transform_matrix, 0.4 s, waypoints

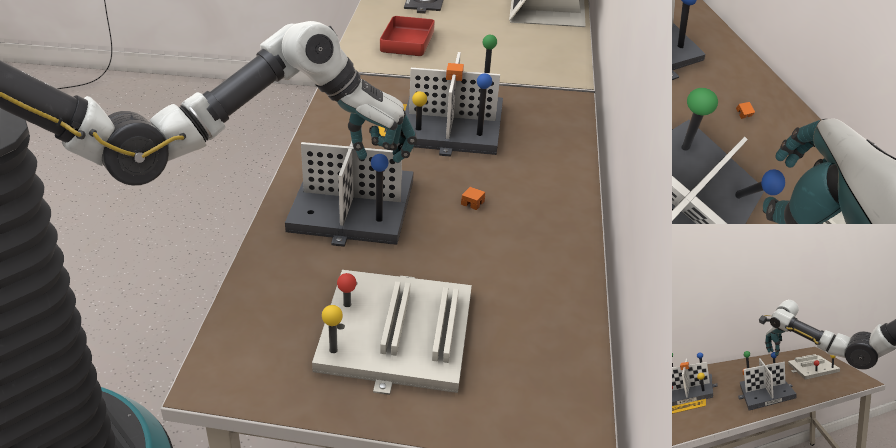R 602 -431 161, 0 0 -100, 76 -65 0, 42, tips 15 18 124, 23 75 125, 7 76 126, -9 38 64, -22 39 54. Base. Camera -172 -1318 901, 48 63 -60, 78 -62 -3
matrix: 0.649 0.761 -0.001 0.602 0.761 -0.649 -0.002 -0.431 -0.002 0.000 -1.000 0.161; gripper: 0.042; thumb: 0.015 0.018 0.124; index: 0.023 0.075 0.125; middle: 0.007 0.076 0.126; ring: -0.009 0.038 0.064; little: -0.022 0.039 0.054
base: 0.000 0.000 0.000

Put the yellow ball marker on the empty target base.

matrix: 0.838 0.543 0.055 0.490 0.545 -0.828 -0.136 -0.521 -0.028 0.144 -0.989 0.173; thumb: 0.015 0.019 0.124; ring: -0.010 0.040 0.066; little: -0.021 0.039 0.059
